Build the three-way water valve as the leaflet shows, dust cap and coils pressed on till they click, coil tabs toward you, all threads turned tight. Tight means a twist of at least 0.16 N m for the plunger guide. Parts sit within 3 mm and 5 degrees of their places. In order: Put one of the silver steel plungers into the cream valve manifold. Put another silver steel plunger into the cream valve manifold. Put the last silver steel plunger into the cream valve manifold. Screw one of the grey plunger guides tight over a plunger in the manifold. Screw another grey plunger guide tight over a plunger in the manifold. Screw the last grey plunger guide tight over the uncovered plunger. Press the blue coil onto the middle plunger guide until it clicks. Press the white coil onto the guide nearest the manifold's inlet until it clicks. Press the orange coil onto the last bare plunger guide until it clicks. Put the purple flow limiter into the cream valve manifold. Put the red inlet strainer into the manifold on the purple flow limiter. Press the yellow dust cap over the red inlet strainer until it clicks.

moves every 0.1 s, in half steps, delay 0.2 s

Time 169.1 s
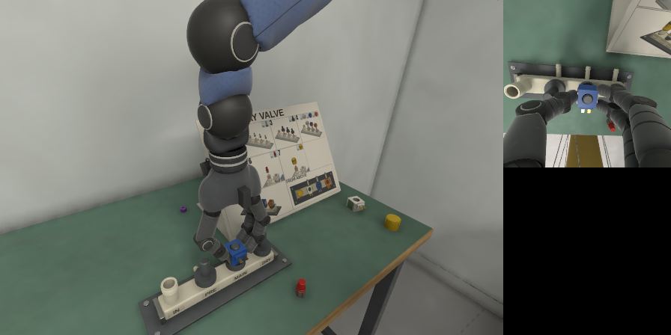C527 R495589343503600503580495559029t500474676i515526678m485526678e569442384

R499516497
R499518497t500526489m500478493
R499498497
hold
hold
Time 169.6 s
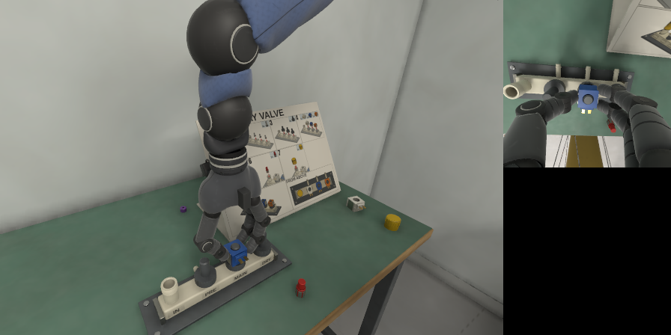C527 R495589343503600503580495559029t500475676i515526678m485526678e569442384

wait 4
R499496497
R499492497
hold
R499492497
hold
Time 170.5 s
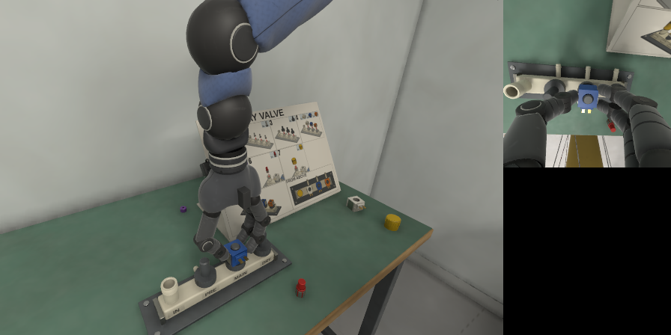C527 R495589343504600503580495559029t500475676i515526678m485526678e570442384

hold
R502496496
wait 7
R499494497t500519493i500485495m500484495
R499492497t500506498i500495499m500495499
Rt500499500i500501500m500501500
Rt500498500i500502500m500502500
Rt500497500i500503500m500503500
R499492497t500496500i500504500m500504500
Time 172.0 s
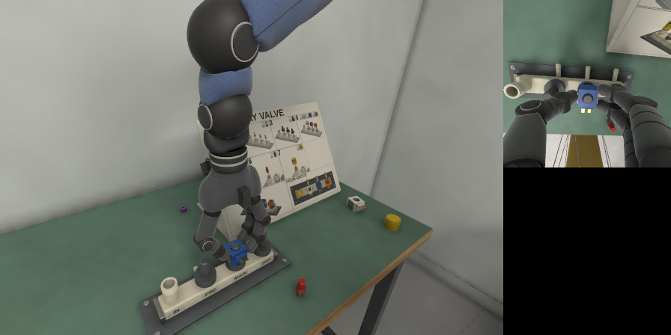C527 R495589343503600503580495559033t500473676i515528678m485528679e570442384

R501478498t500492500i500507500m500507500
R504460500i500505500
R518444509t500495500
R536436522500502500500
R559452543500506500500e579470521
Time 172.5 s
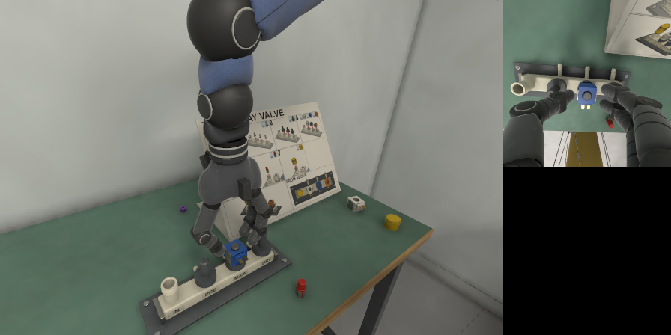C527 R496583343503600503580495559048t500464676i515535678m485535679e574437384

R579474557499506497500e591484527
R588492561499506497500e600498532
R588504561500508500500e601508530
R586512560500510500500
R585514562501510498500
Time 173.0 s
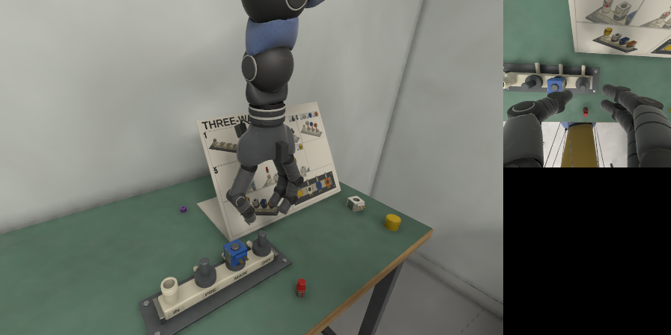C527 R517575359503600503584496555050t500463676i515535678m485536679e600433391

R586516560501508498500
R585518558500508500500e598520515
R587518559500510500500
R586516560501510498500
R586516560501510498500e598524504
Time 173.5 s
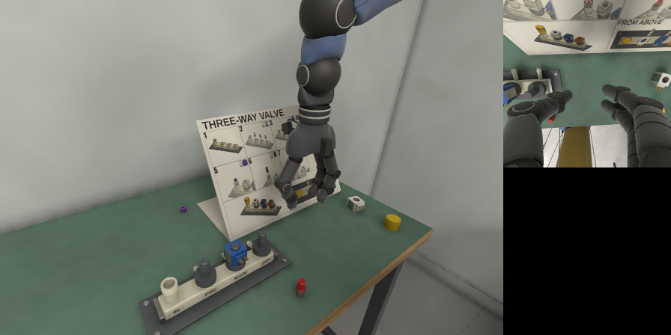C527 R539580374503600502588497548050t500463676i515535678m485536679e628438396

R584516560500510500500e598528500
R583518559500508500500e605558500
R583520557501508498500e614588500
R583522557501508498500e610596494
R578524554503506499500e596570487
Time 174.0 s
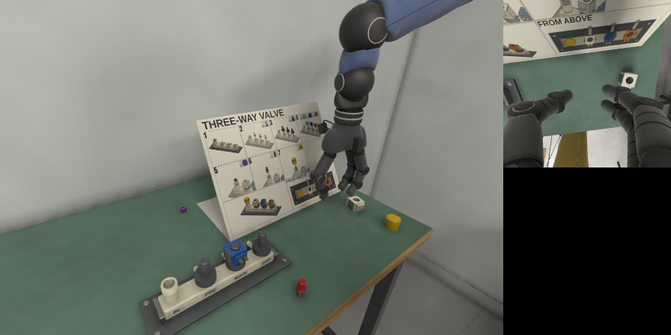C527 R564586393503600501592497539050t500463676i515535678m485536679e658451396

R562524542503504499500e564538487
R541518529
R523516516501502498500
R511514505e512522499
R504508500e512524499
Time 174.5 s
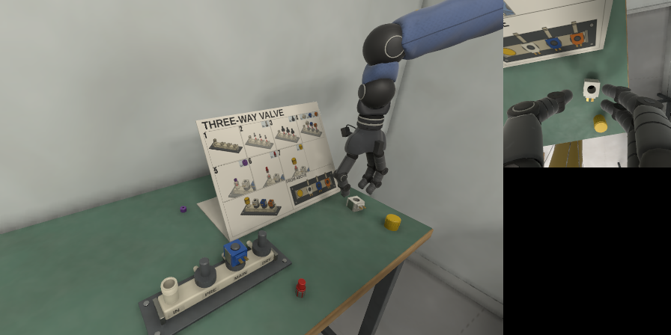C527 R579593404503600501593497536050t500463676i515535678m485536679e673462393

R503502499e507518499
R499498497e504510500
hold
hold
hold
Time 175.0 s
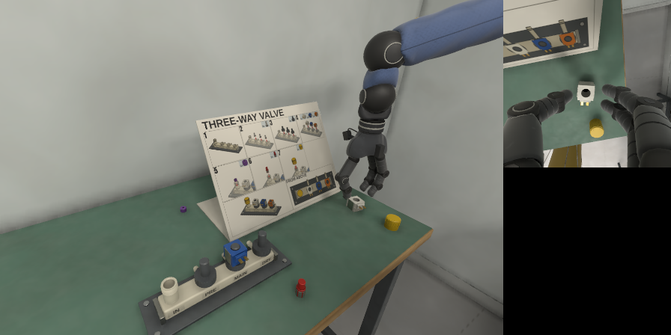C527 R580594404503600501593496535050t500463676i515535678m485536679e675465393

R499510493t500503500i500496499m500496499
R498524490500502500500t500505500i500494499m500494499
R499528493i500495500
R500524496t500504500i500496500m500495500
R500514496t500504500i500496500m500496500
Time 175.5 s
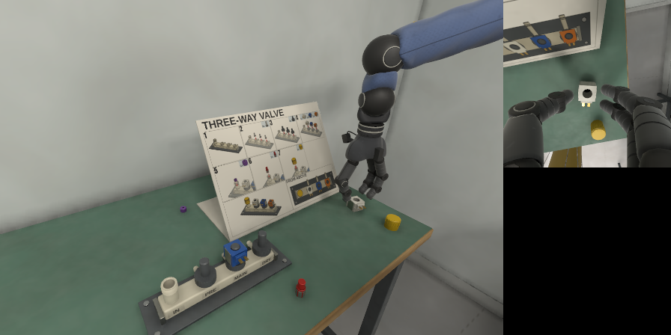C527 R580599403504600501594496535041t500467676i515530678m485531678e673467394

R500506496t500504500i500495500m500496500
Rt500504500m500496500
Rt500504500i500500501m500496500
Rt500504499i500497499m500498499
Rt500514495i500489496m500490497
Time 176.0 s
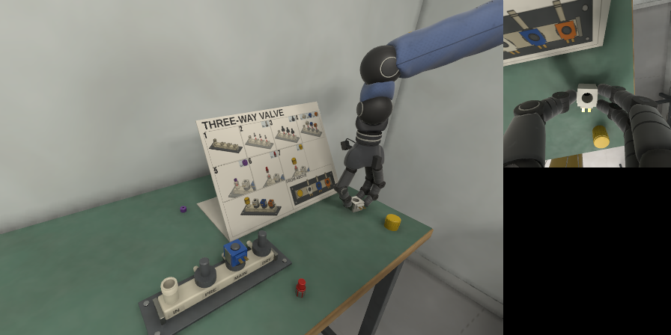C527 R580602403504600501594496535033t500472677i515527678m485527678e673468394

Rt500523491i500481493m500483494
Rt500525489i500479493m500480493
Rt500525490i500479493m500480493
hold
hold
hold
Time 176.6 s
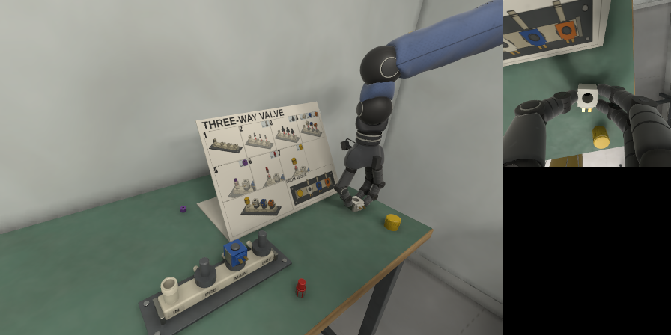C527 R580602403504600501594496535029t500474676i515525677m485526677e673468394

R499478497
R495456493
R474444476500498500500
R449442459500496500500e462472510
R428450447500496500500e437470516
R417460439500494500500e422472517
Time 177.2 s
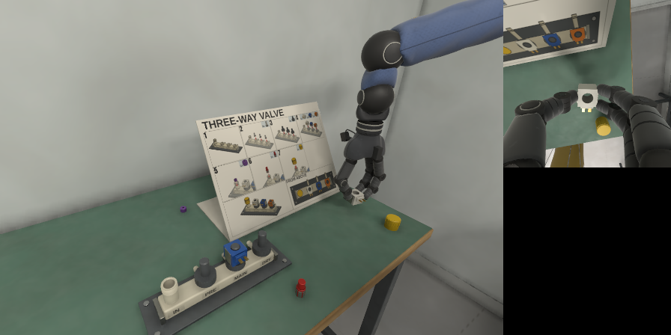C527 R574591399503600501593497536029t500474676i515525677m485526677e670464395

R414470435500494500500
R414474435500494500500
R415478433500492500500
R413478432500492500500e400484509
R411480432498492499500e397482505
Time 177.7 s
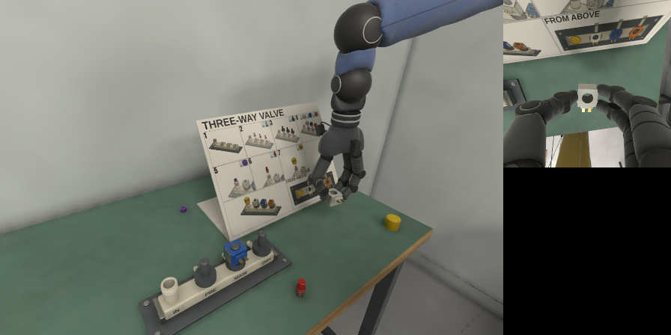C527 R548583381503600502591496542029t500474676i515525677m485526677e645458399

R411480432497492501500e400484500
R413480432499492502500
R410478433500492500500
R410480433500492500500
R412480434499494502500e403490483
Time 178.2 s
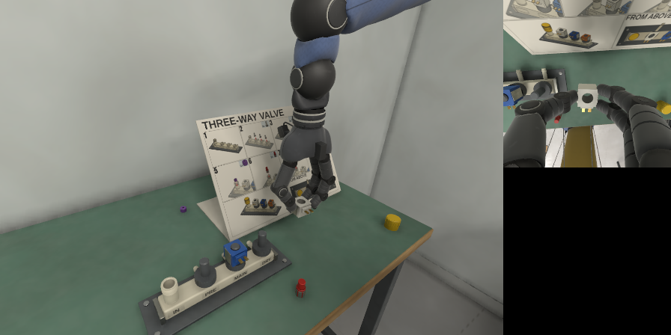C527 R526579365504600502587496548029t500474676i515525677m485526677e615453399

R411480432499494502500e400484477
R413480432499492502500e395456464
R412484430499492502500e393460458
R413484432500494500500e402484463
R414492435499494502500e409500464
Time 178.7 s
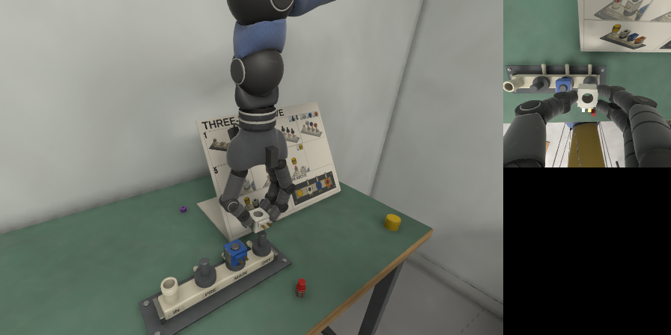C527 R501575347503600502584496554029t500474676i515525677m485526677e585444391

R420500440499494502500e417508466
R439510452
R460516467501498503500
R480520481
R495516493
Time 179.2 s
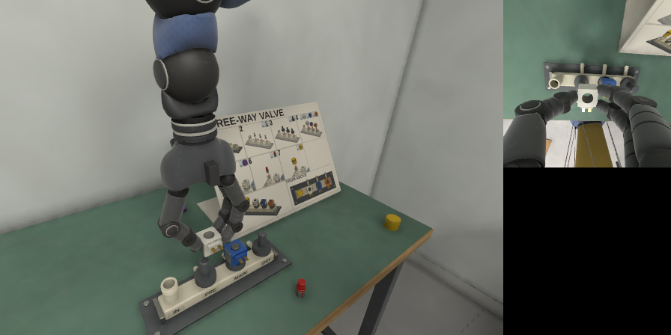C527 R482577333503600502582496558029t500474676i515525677m485526677e564446382

R500510496
hold
R499498497
hold
hold
hold
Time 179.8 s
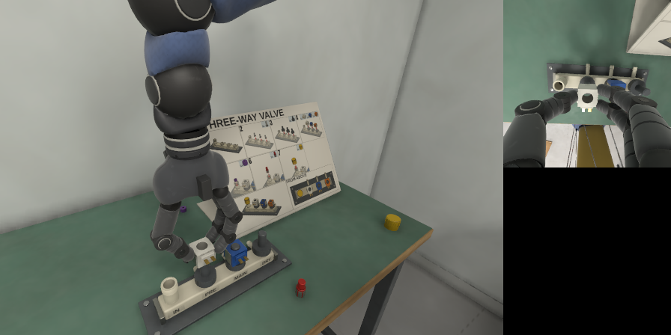C527 R481579333502600502582497558029t500474676i515525677m485526677e563448382

hold
hold
R502496496
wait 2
R501498498
hold
R501500498501500498500
R501502498501502498500
R501506498501502498500
R500508500
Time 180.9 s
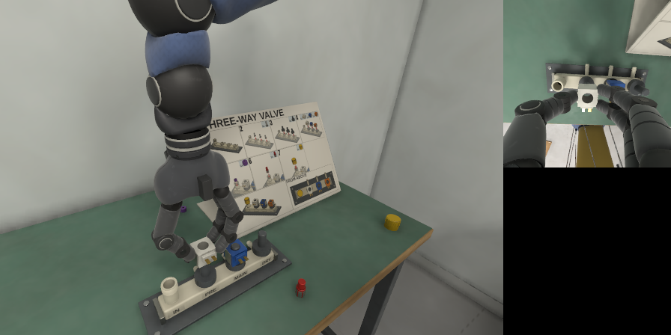C527 R482580333503600502582496557029t500474676i515525677m485526677e562448382

R501508498
R501506498
R499506497
R499508497
R502510496
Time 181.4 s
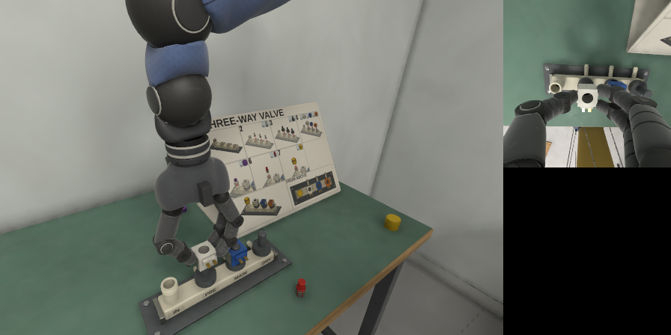C527 R482583333504600502582496557029t500474676i515525677m485526677e562450382

R502510496
R501508498
R499508497
R500508496
R502508496
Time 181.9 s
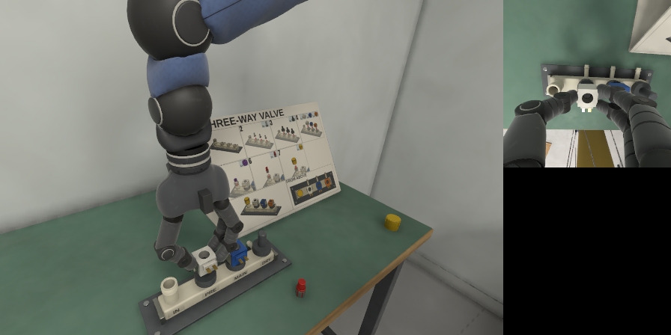C527 R482586333504600502582496557029t500474676i515525677m485526677e561452382

R501508498
R501508498
R501508498
R501506498
R502506496
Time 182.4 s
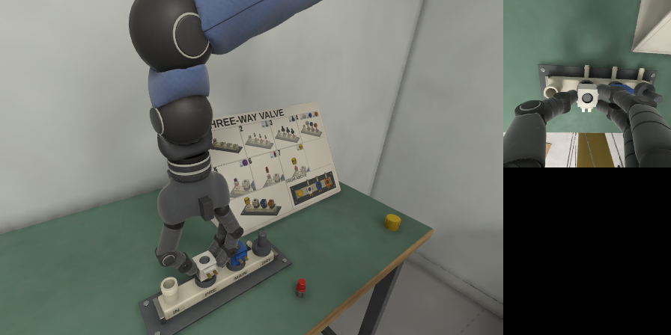C527 R482589333504600502582496557029t500474676i515525677m485526677e561454382

R502504496
R502508496
R502510496
R502512496
R502516496
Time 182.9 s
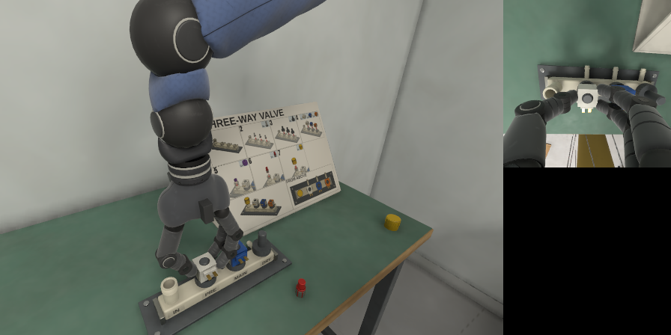C527 R482589333503600502582496557029t500474676i515525677m485525677e560455382

R502518496
R502522496
R499498497
R501498498
hold
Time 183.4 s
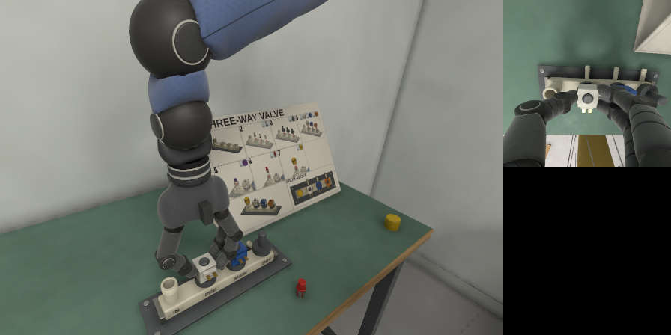C527 R482589333504600502582496557029t500474676i515525677m485526677e560455382

hold
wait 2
R504496497
R504492497
hold
hold
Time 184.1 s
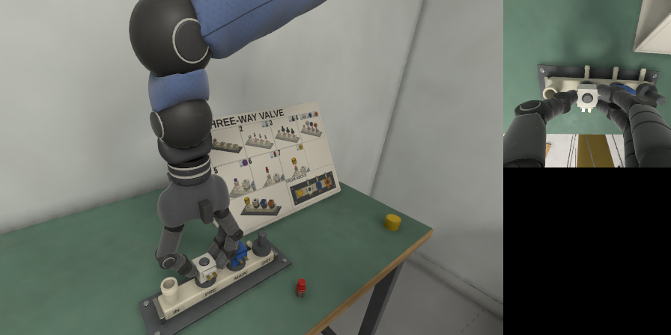C527 R482589333504600502582496557029t500474676i515525677m485525677e561455382

R502496496
hold
hold
hold
R501498498
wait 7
R501494498t500521492i500484495m500485495
R502494496500502500500t500508498i500494499m500494499
R502492496t500499500i500501500m500501500
Rt500498500i500502500m500502500
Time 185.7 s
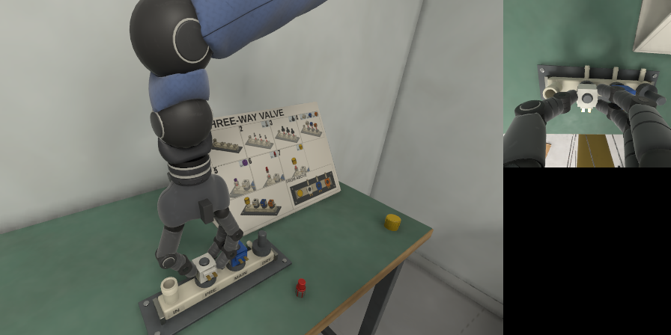C527 R482589333503600502583496556030t500473676i515525678m485526677e561455382

hold
R499492497
R499478497
R501458498
R498434499502506501500i500501500
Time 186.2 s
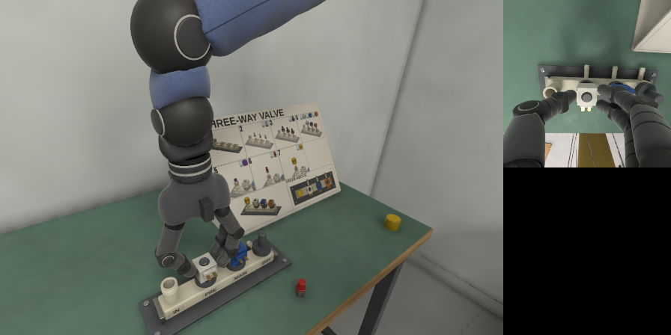C527 R482588333504600502583496556034t500471676i515527678m485527677e561454382

R495416506502514501500t500499500i500502500m500501500
R484414523500528500500e513436491
R470420543500542500500t500498500m500501500e508428484
R455450565500550500500e499464488
R447484581502554501500m500501500
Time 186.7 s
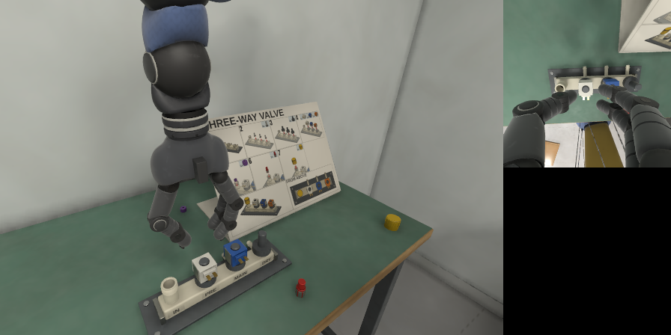C527 R479567339503600502592497538036t500470676i515529678m485528677e565439381

R441502587501558503500
R439504588501562503500
R442504585503564504500
R441504583503566504500
R442506581503568504500e460520482
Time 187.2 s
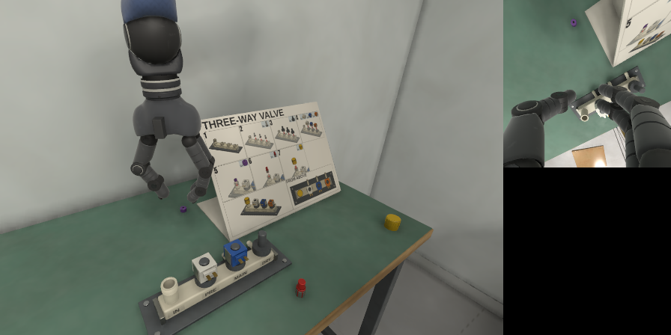C527 R464566361503600500599497489038t500469676i515529678m485529678e562444380

R443504579504568502500e453508473
R445502580504568502500e454522475
R449506580503566504500
R460506585503566504500
R474508590503568504500
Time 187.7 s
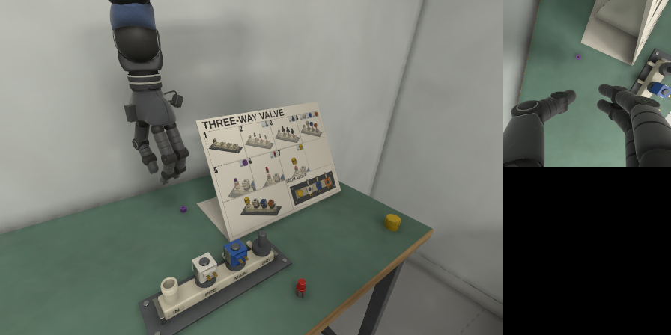C527 R449567384502600499572498431038t500469676i515529678m485529678e551450375

R492508592504568502500e472526484
R508506591502566501500e479520488
R527502589501566503500
R548506584501566503500
R566506579502566501500e537522529
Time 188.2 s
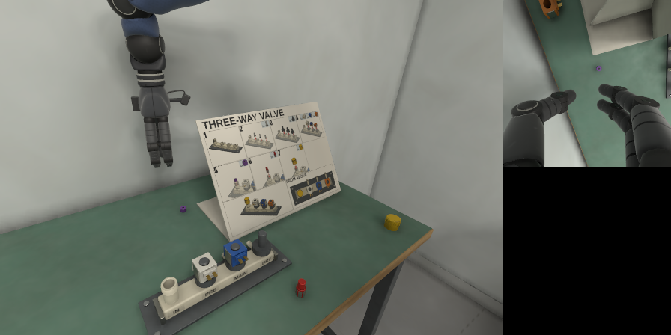C527 R446570410500600498517498401038t500469676i515529678m485529678e547458374

R577506574500566500500e548510533
R580508564500564500500e554518536
R583514561500560500500e556530536
R582526560498556499500e551538532
R577536556497554501500e547544527
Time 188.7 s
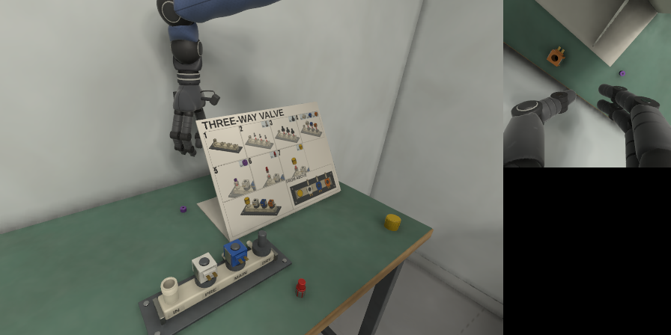C527 R467573432498600499451498413038t500469676i515529678m485529678e564461385

R564554547500548500500e535550520
R550566534500538500500
R529562519500524500500
R513550506500512500500
R504534497
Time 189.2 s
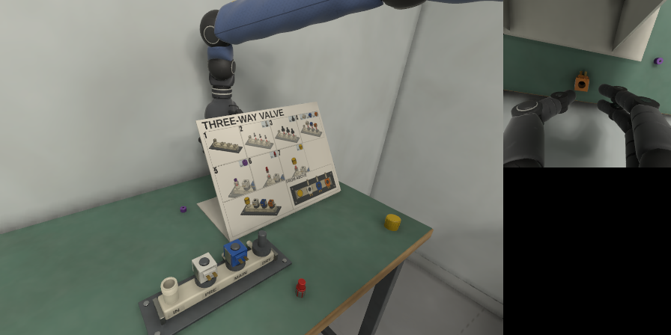C527 R482588445497600498421496439038t500469676i515529678m485529678e575472391

R500518496
R500508496
hold
R502498496
hold
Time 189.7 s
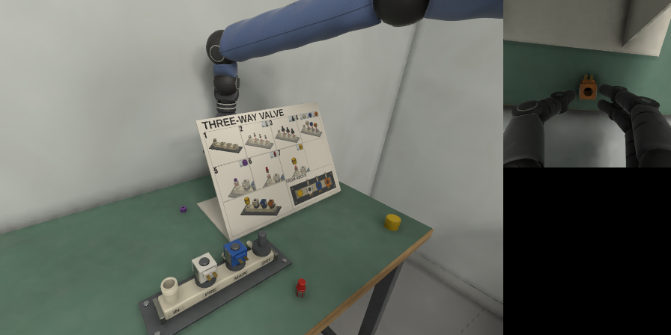C527 R483595445497600498420496440038t500469676i515529678m485529678e575476391

hold
hold
hold
R500494496
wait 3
R500510496t500497500i500503500m500503500
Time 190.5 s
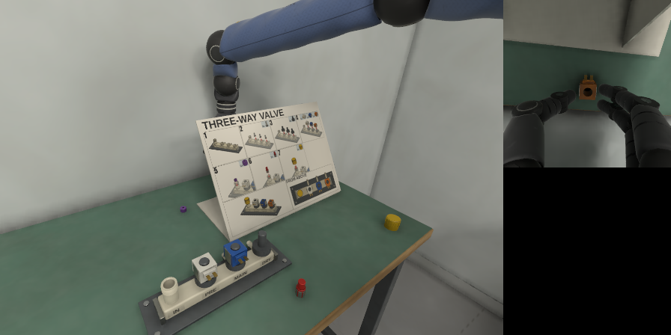C527 R483594445497600498420496440038t500469676i515529678m485529678e575476391

R497522496
R497528496
R499524497
R502514496
R502504496
